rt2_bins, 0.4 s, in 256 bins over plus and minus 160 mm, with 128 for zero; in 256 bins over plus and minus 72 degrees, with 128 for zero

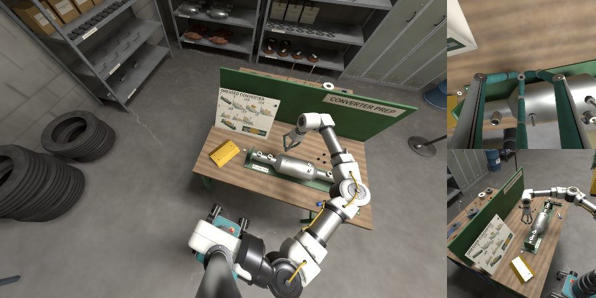R 691 -169 103, 0 0 -100, -59 -81 0, 12, tips 0 -14 199, 11 6 199, -9 5 199. Base. Camera 99 20 990, 41 19 -89, 41 -91 0

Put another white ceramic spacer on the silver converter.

0 101 67 163 128 128 111 255 128 128 128 128 128 128 128 127 127 128 128 128
